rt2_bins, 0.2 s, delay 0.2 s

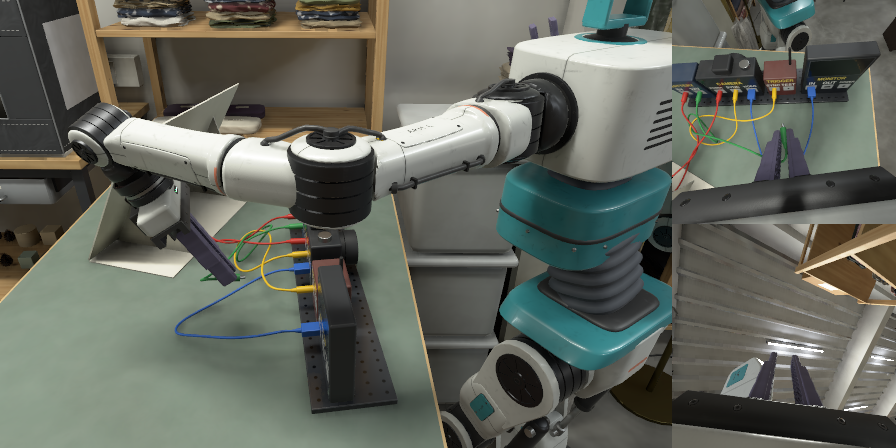R 284 -131 406, 16 36 92, 62 69 -38, 26. L 223 605 119, -14 -45 -88, -95 30 0, 11. Base. Camera -362 783 549, 73 -47 -51, -54 -84 1

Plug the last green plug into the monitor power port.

0 128 128 128 128 128 128 203 105 134 121 122 131 118 255 128 128 128
